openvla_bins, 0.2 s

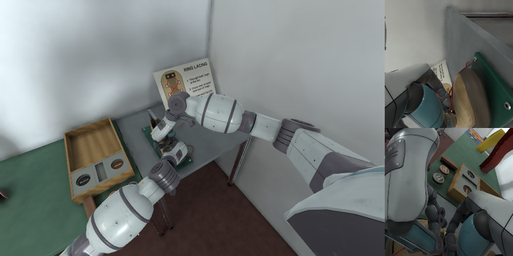R -134 84 802, 3 58 82, -87 42 -27, 0, tips 24 49 133, 28 66 136, 9 55 86. L -114 98 780, -52 -11 85, -76 51 -40, 6, tips 21 -39 153, 24 -77 154, 9 -55 91. Base. Head -23 45. Camera 1536, 0 -70 -71

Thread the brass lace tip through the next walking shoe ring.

128 128 128 128 128 128 0 128 127 128 128 128 128 128 128 126 128 128 128 128 128 128 20 128 128 128 128 128 128 128 128 128 128 128 128 128 128
